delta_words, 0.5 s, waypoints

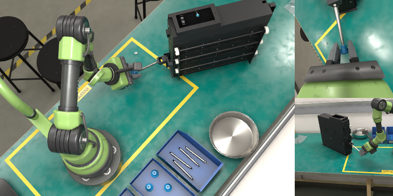R -129 912 459, 56 73 39, 31 25 -92, 24. Camera 974, -8 93 37, 100 9 0

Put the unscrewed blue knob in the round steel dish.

R right 1 up 1 away 2 tipnear 13 cw 6 tipright 3 close 6
